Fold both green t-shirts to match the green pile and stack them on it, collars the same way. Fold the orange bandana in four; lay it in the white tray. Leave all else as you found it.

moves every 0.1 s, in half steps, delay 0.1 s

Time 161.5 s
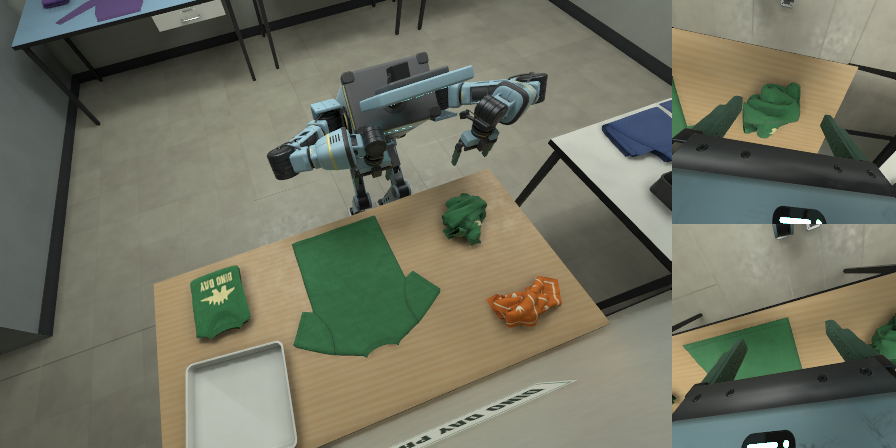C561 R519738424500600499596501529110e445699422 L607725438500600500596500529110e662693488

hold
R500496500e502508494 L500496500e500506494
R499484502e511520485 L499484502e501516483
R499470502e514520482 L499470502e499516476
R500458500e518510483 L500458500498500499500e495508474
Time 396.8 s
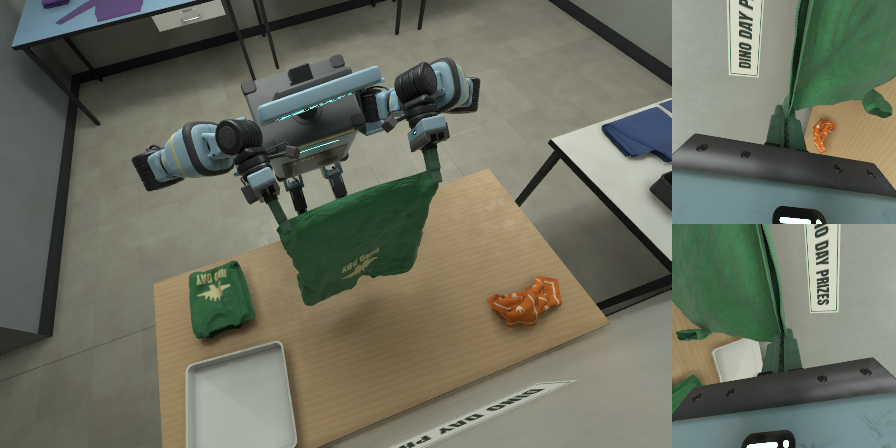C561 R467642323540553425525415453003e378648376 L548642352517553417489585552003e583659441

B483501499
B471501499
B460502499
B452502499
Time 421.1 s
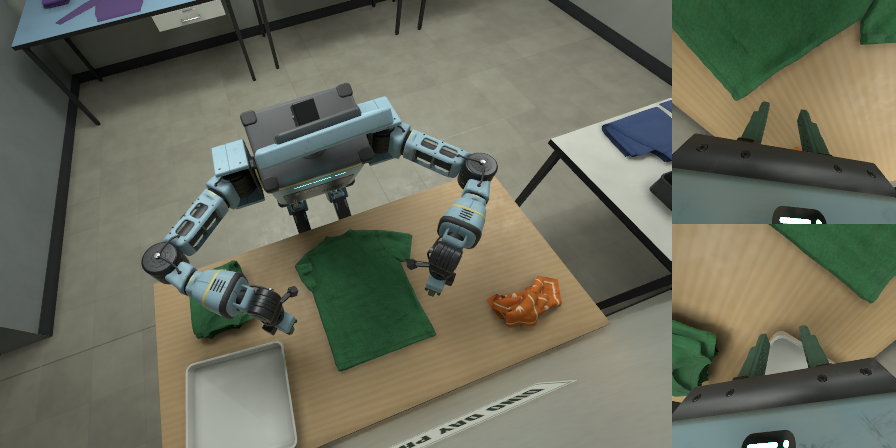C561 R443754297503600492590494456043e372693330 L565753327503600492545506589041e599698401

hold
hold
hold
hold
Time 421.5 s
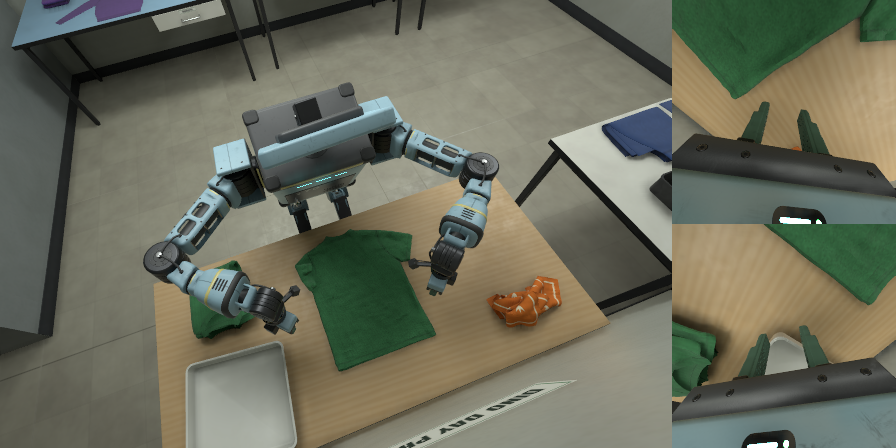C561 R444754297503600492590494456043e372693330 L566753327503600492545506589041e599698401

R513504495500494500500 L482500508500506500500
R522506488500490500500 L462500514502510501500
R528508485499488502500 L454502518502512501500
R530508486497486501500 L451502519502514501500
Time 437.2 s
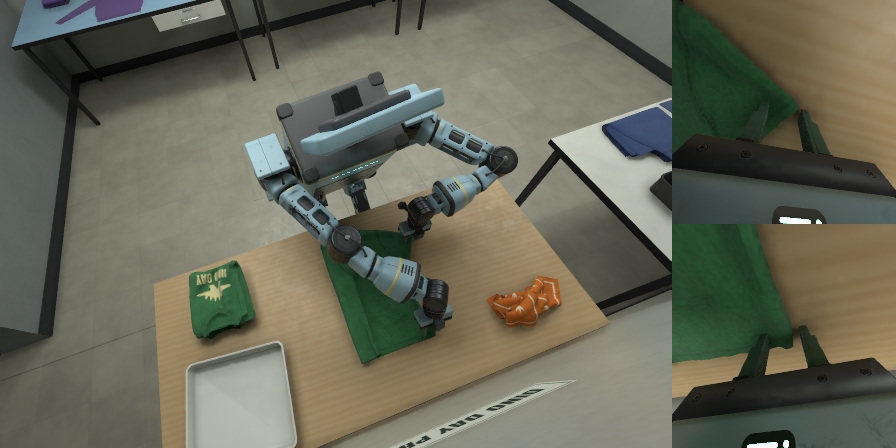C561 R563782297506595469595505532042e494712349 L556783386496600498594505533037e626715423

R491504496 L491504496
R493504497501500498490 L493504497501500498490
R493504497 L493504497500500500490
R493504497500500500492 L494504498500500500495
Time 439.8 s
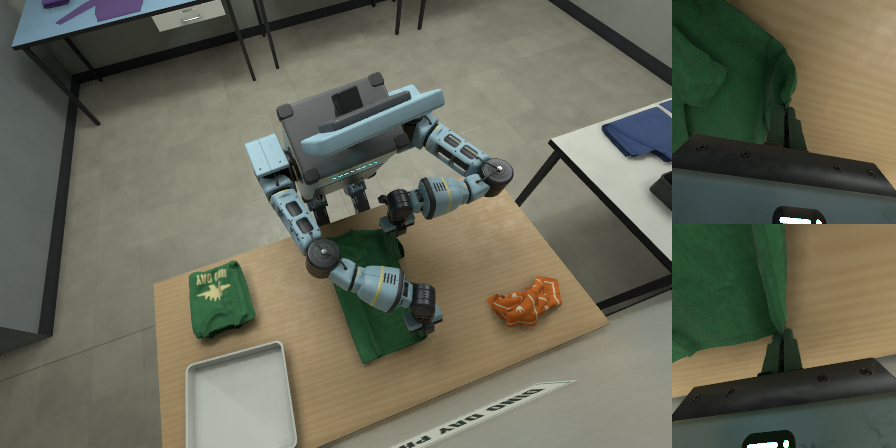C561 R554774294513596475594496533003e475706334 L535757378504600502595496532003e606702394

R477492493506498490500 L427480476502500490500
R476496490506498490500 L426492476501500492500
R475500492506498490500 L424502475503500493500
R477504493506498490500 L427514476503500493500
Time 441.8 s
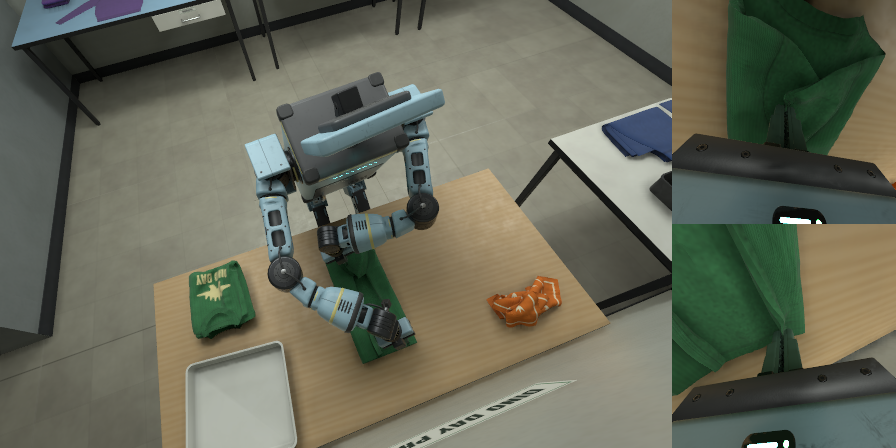C561 R540778289539592492588466534003e451714327 L491776363520598507592479532003e555711375

R500500500500500500509 L498500499500500500509
R498498499500500500523 L498500499500500500523
R496498498 L496500498
R493498497500500500518 L492498499499500502517
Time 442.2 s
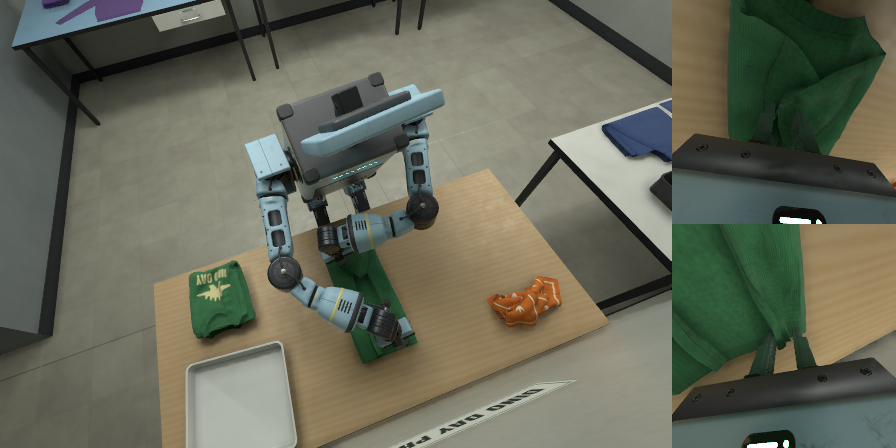C561 R540778289539592492588466534026e451713327 L491776363520598507592479532026e555711375

R484500496 L481498494496500509500
R475500492 L470498490496500516500
R460500486 L460498486494500519500
R453496483 L457494484491500522500
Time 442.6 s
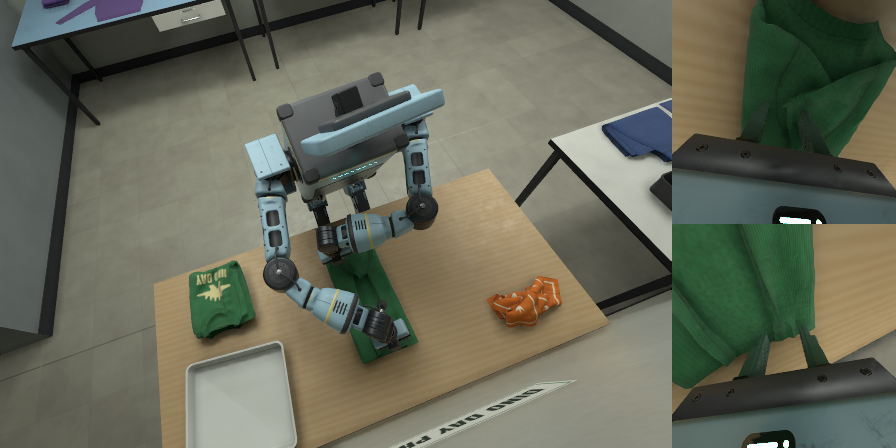C561 R534778287539592492588466534042e446713326 L484776361510599504594489533042e554712376

R460484488498500504500 L470484490492500518500
R473468497497500507500 L488470497495500511500
R480450507497502512500 L506454502498498506500
R479440515499506513500 L514444504500494504500
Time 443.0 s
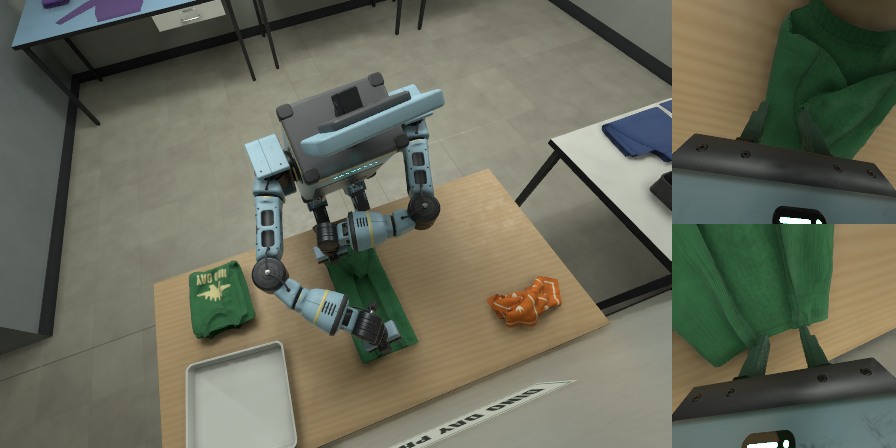C561 R527771286534594490590471534042e440709325 L481769360500600500594500533042e557710375

R473448519502512510500 L519452506501488503500
R466462519508518506500 L524464510501482503500
R459468520509520504500 L527472513499478502500
R452470521509520504500 L531474515499478502500
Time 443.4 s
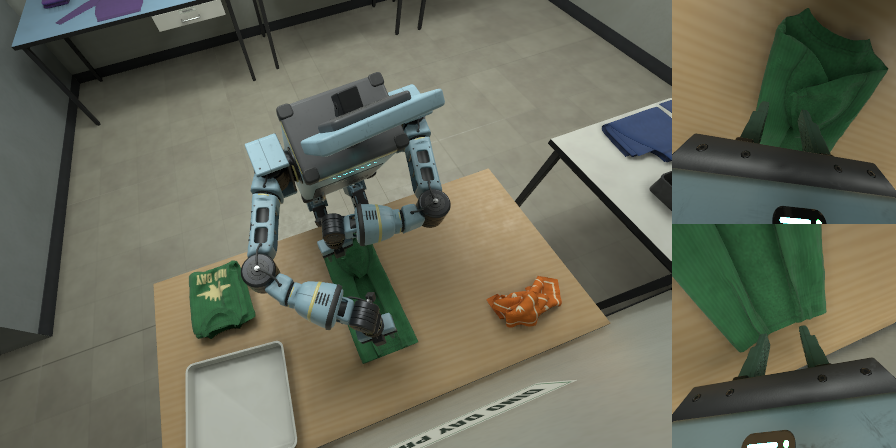C561 R520761290528595490594475522042e434702324 L486761362498600499589502545042e564707376

R444474525509520504500 L534476518500480504500
R440478525509520504500e446478506 L535480519500480504500
R436482523509518504500 L539484521501480503500
R436486523509518504500 L539486521501480503500
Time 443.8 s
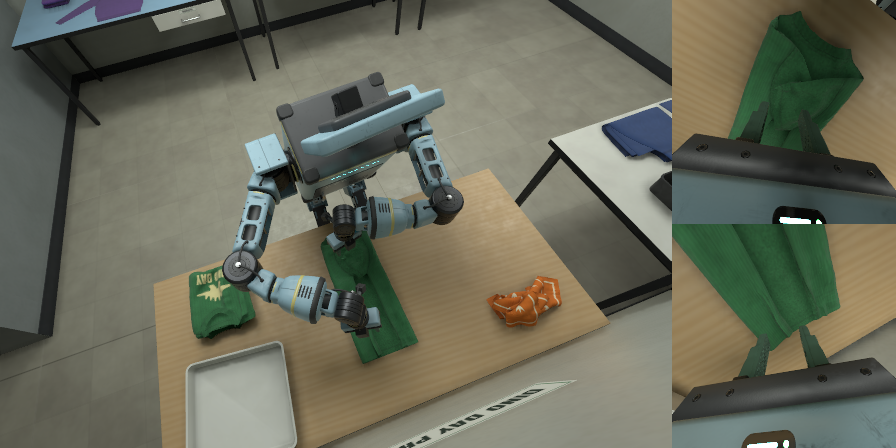C561 R505756296524597493597476504042e421698325 L495756367495600499580505560042e573705377

R434488524509516504500 L539488521499482502500
R436490523507514503500 L537490520499484502500
R437492522507514503500 L535494519501486503500
R440494519506512502500 L535496519501488503500
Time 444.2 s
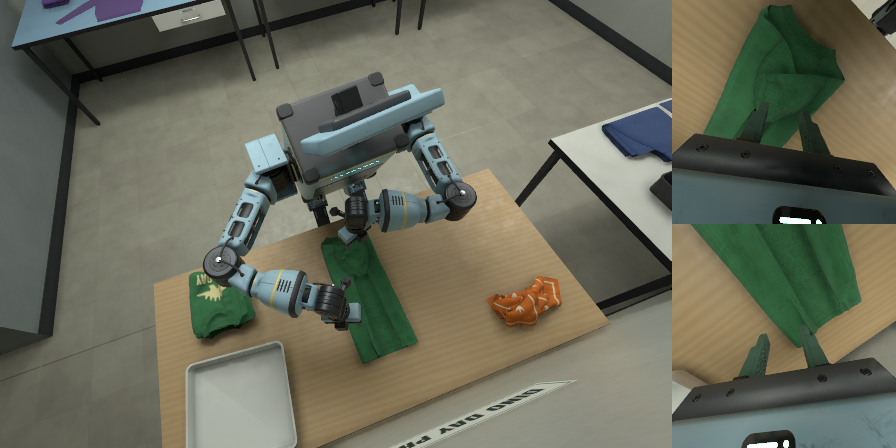C561 R493754301521598495597478492042e409697329 L502754371493600498573506568042e583705381

R445496518506512502500 L534496518499488502500
R447498519506510502500 L532498517499488502500
R449498518506510502500 L530498517502490501500
R453500515504508502500 L526500515502492501500
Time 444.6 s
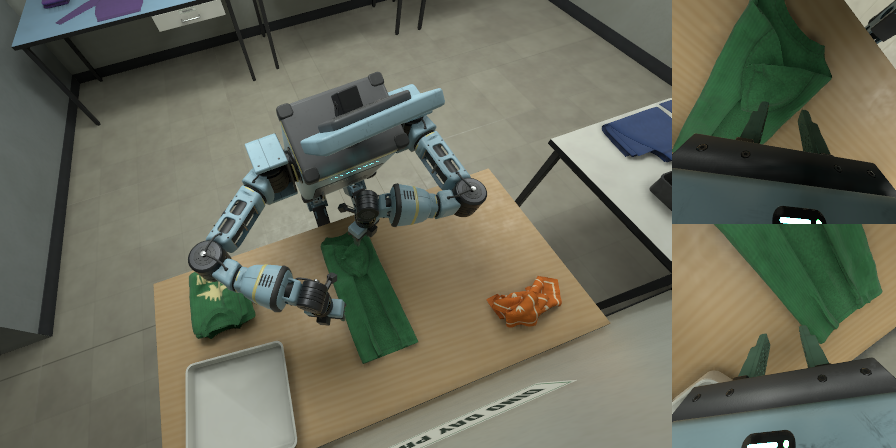C561 R481753305520598497597480484042e398697333 L509753375492600497567507574042e590706384

R471500507502504501500 L516500509
R490500502502502501500 L506500502500498500500
hold
hold
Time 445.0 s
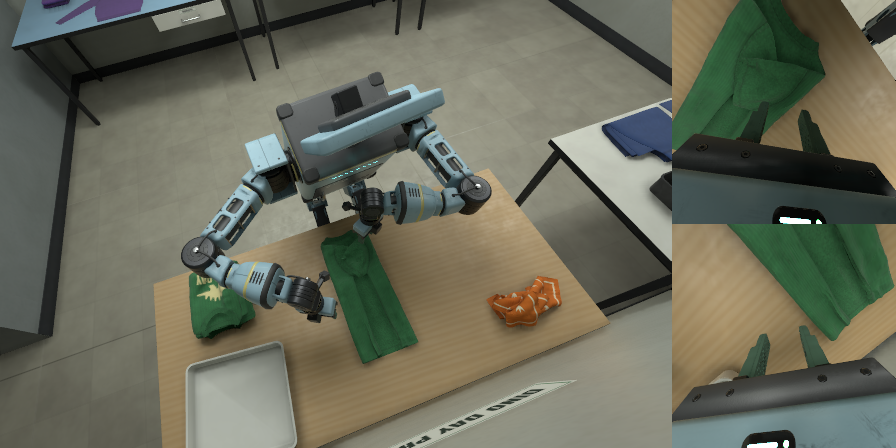C561 R477753306519598498596481481042e395697335 L511753376492600497565508576042e593706385

hold
B499499500
B493495496
R500500500 B482487491
B471479486
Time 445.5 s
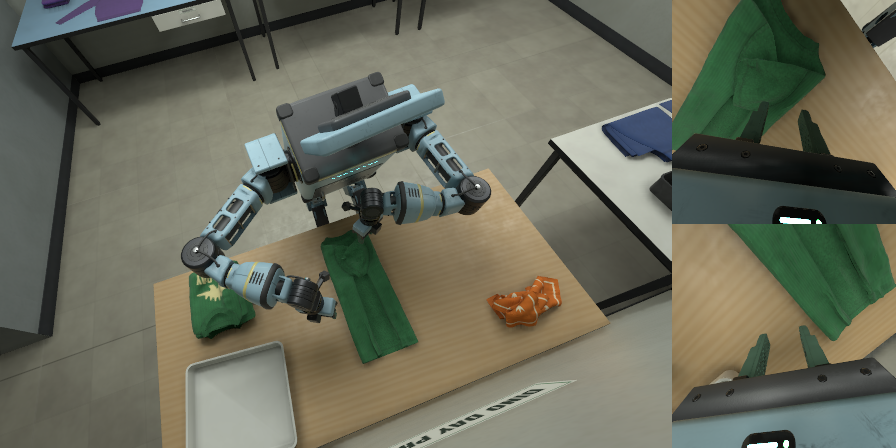C561 R475753307519598498596481480042e390697338 L509753376491600498566507575042e588706386

B464474482
B464474481
B469478484
R505502498 B478484489
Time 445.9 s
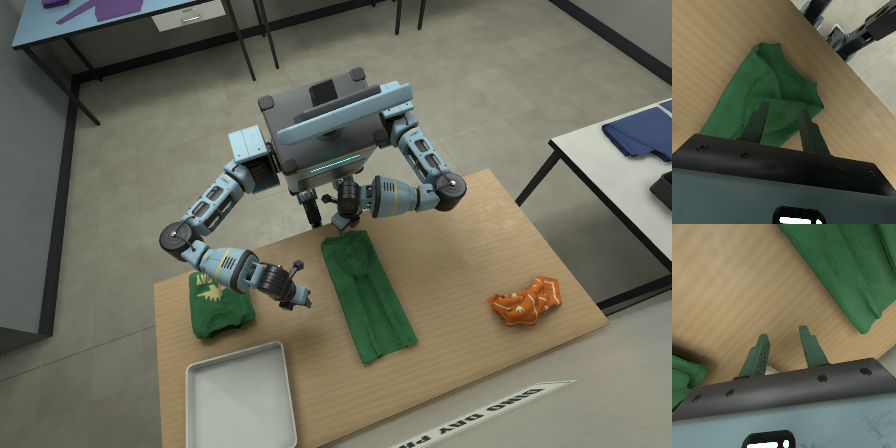C561 R450753318519598496595480475042e369697353 L488753386492600498570507571042e569706391

B490493495
hold
hold
hold
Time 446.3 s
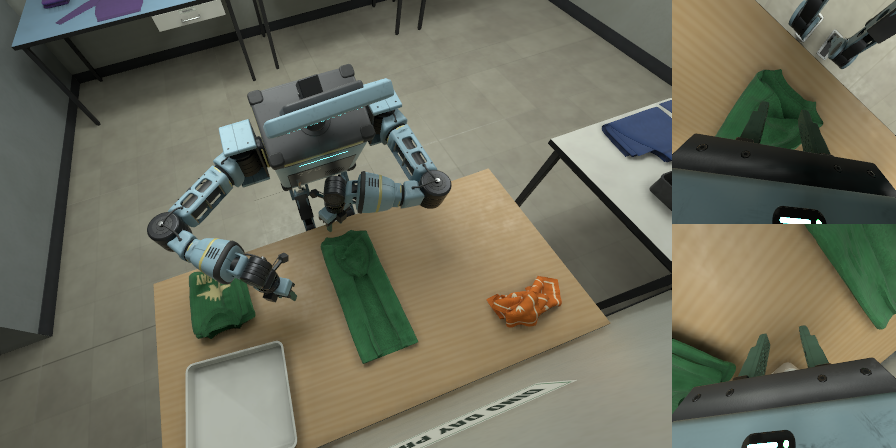C561 R445753321519598496595480474042e365697356 L484753388492600498571507570042e566706391

hold
hold
hold
hold
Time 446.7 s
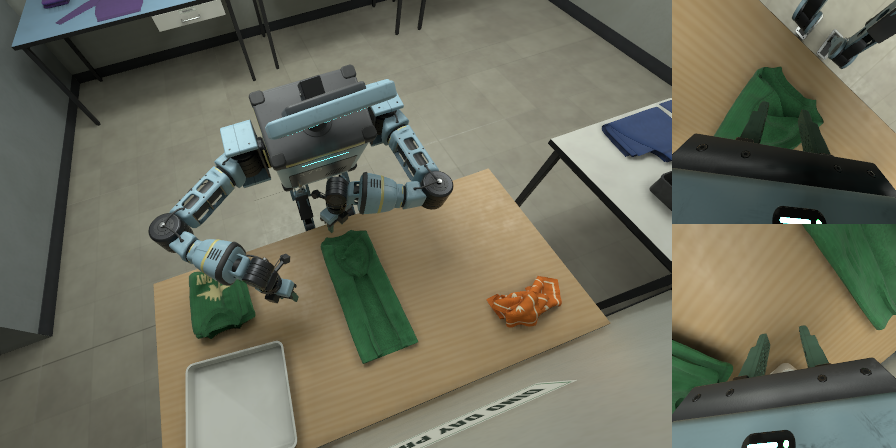C561 R445753321519598496595481474042e365697356 L484753388492600498571507570042e566706391

R506500511502504501500 L514500502499494502500
R513500525503510499500 L528500505499488502500
R519500532503512499500 L536500506501486503500
R519502532504512500500 L539502505501484503500
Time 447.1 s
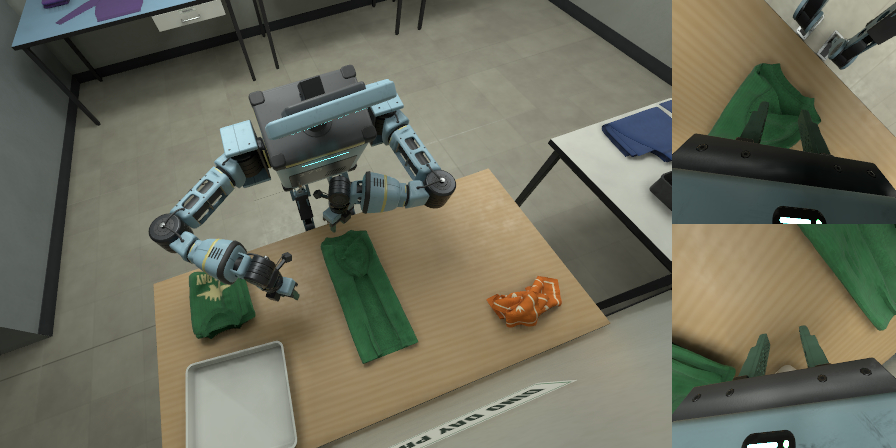C561 R447753324519598496593481469042e366697355 L488753389491600497566508574042e571706394

R520504536506514500500 L541504506500480504500
R522504541506516500500 L544504508500478504500
R526504547505520498500 L546504508500476504500
R526506552507522499500 L548506509500474504500
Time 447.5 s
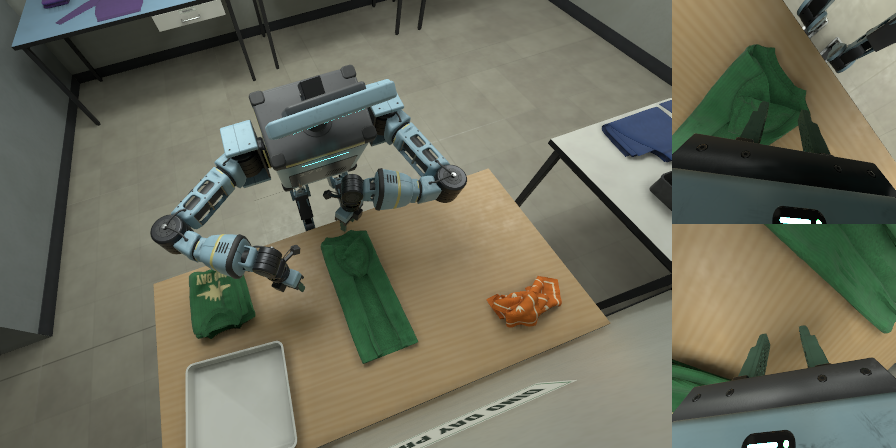C561 R452754332519598498589482458042e367698354 L497754390488599496554510584042e582708402

R528510557507522499500 L548510509500472504500
R529510560507524499500 L544512509502470505500
R530512562509526499500 L540512508501468507500
R532514565509526499500e523504486 L536514508500466506500
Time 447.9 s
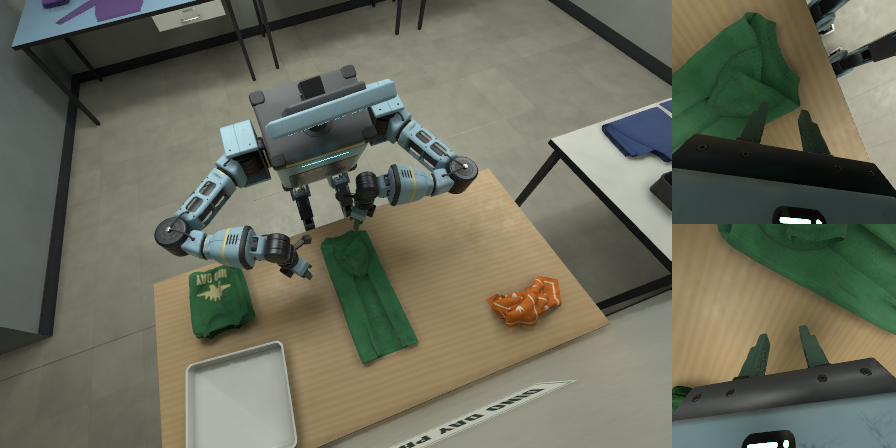C561 R458756345520598499580483442042e371699352 L507756392485599494534511593042e592711412

R531518567509526499500e526502485 L528516505500466506500
R529518566509528499500 L520518504501466507500
R525518565509528499500 L512520503502466505500
R522520561507528499500 L504520500500468504500
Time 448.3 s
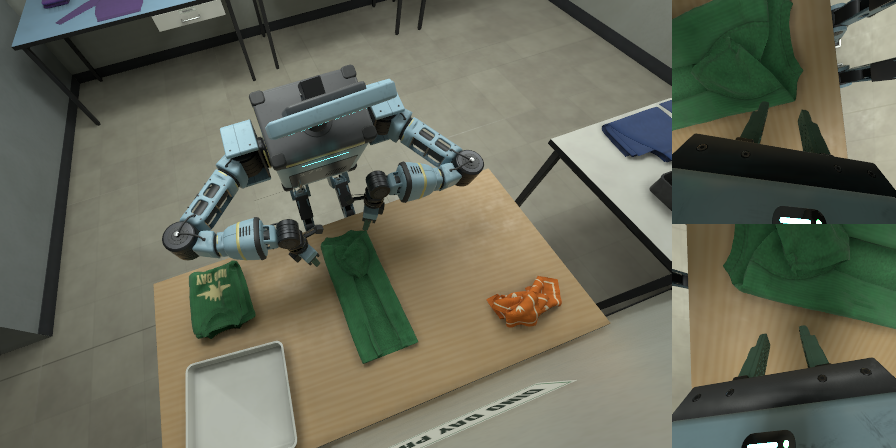C561 R465760360521598501566487426042e378701349 L513760393482598490508512599042e597714419

R520526556507528499500 L499524502500470504500e501514509
R518530551505526498500 L496530505501474503500
R516532546503524499500 L491532505502476501500
R515532543503522499500 L490532504503478503500
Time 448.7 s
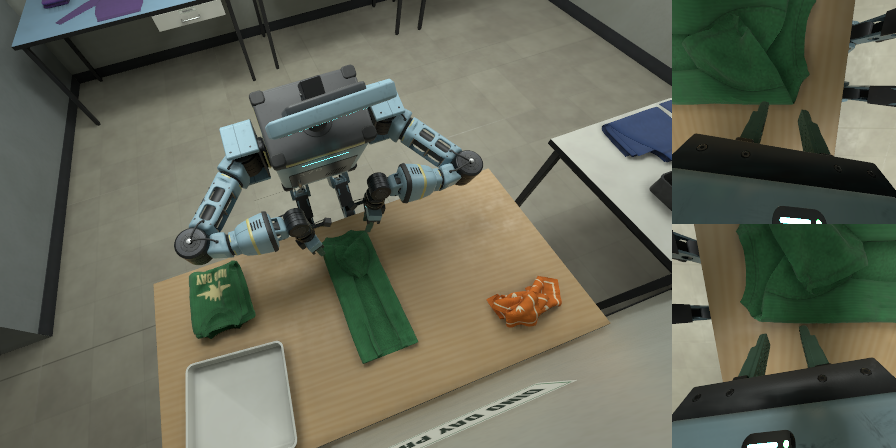C561 R469765372522598501550489414042e385707347 L513765394482598487486511598042e597719420

R511530537504520500500 L490530504501480503500
R509528532504518500500 L490528504502482501500
R507526529502516501500 L488526504502486501500
R507524525500514500500 L488524504501488503500
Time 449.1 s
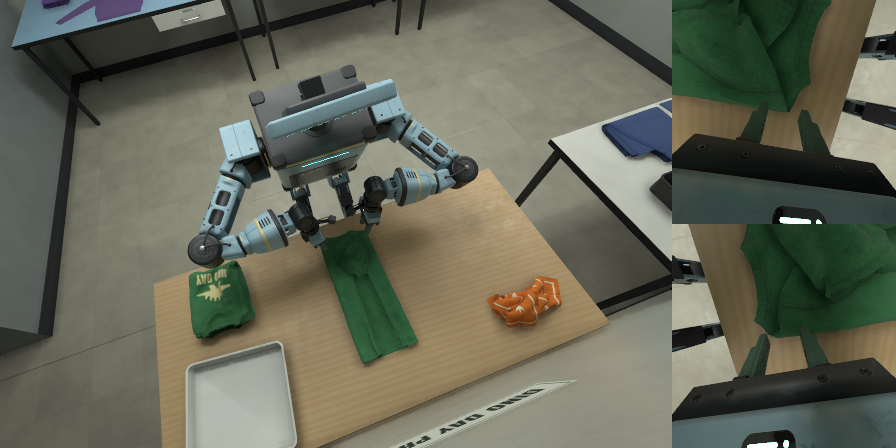C561 R472773380522597499535491407042e391714346 L510773395483598486470509595042e594724420

R505514515 L493514501499492502500
hold
hold
hold
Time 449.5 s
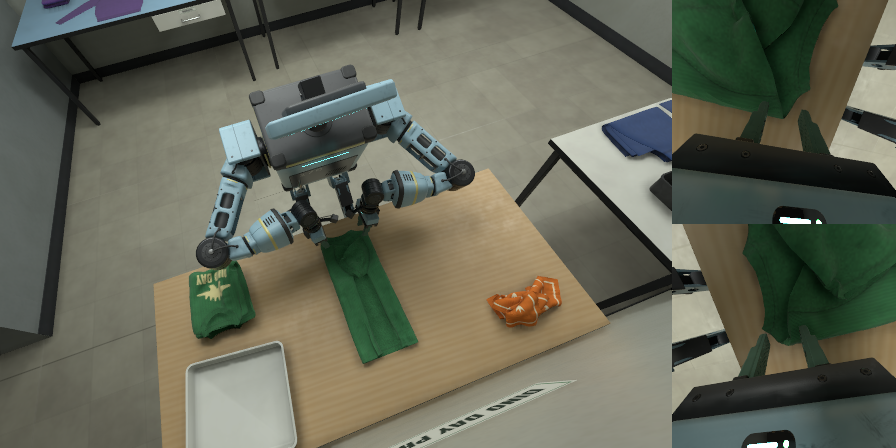C561 R472774382523597498532491406042e393716346 L509774395483597485467509594042e594726420

hold
hold
R501500498 L503500499
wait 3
R494510498 L503508499
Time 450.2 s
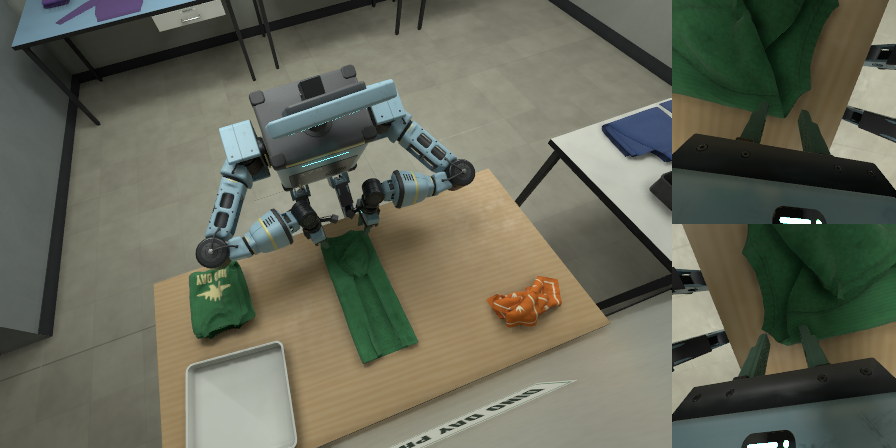C561 R472774382523597498532491406042e392716346 L509774395483597485467509594042e594726421

R491520496500500500505 L507518499
R491524496 L507524499
R494524498 L504524500
R498526499e497508503 L500524500
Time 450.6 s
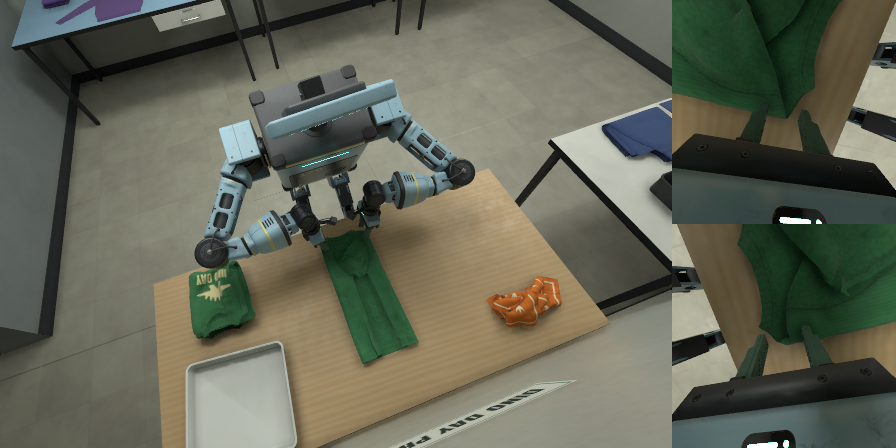C561 R471778381522597498532491406047e390718348 L510778394483597485467509594042e595728423

R500524500 L500524500
R500514500
hold
L500504500
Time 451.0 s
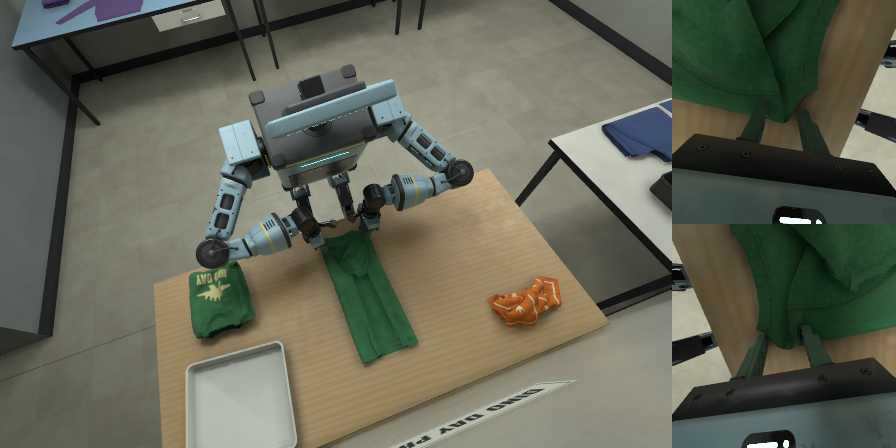C561 R470782381523597498532491406047e390719348 L510782394483597485467509594042e594729424

R500502500
R501502498502500501490 L500504500500500500496
R502504496
R503504493500502500490 L502504496500500500488
R502504490500502500490 L503504493
